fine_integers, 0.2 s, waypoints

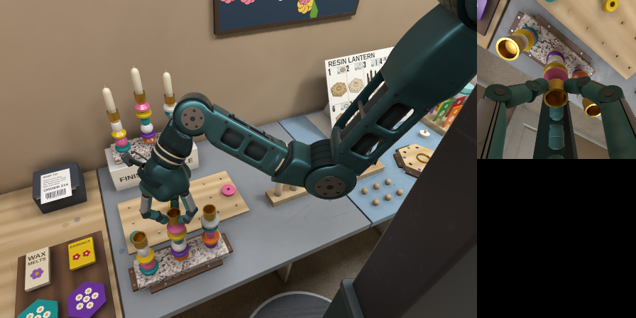R 122 410 198, 0 -2 -100, 48 -88 2, 24, tips 0 -21 152, 17 10 152, -19 11 153. Base. Camera -283 315 730, 73 -7 -68, -7 -100 3
12177,40994,19756,30297,7659,-66,2435,0,-2057,15214,1661,959,15245,-1877,1084,15255,0,0,0

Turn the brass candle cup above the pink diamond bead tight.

12058,41005,19788,31327,1138,27,999,0,-923,14732,267,141,14477,-314,134,14453,12,-5,9
